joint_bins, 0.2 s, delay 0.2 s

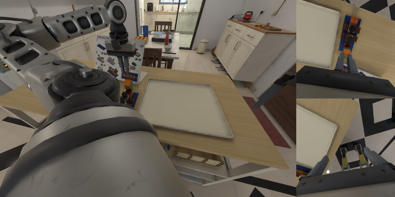R joints 111 9 -88 86 -69 96 -102, 402 27 263, 0 0 -100, 0 -100 0, 110. L joints 78 123 -63 119 104 -101 -129, 187 505 214, 0 0 -100, -79 61 0, 12. Torso joints 370. Base. Head 62 44. Camera 79 72 446, 34 63 -70, 88 -47 0

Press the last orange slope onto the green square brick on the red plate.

128 128 128 128 128 128 128 255 119 130 137 126 133 130 127 158 129 128 128 128 128 128
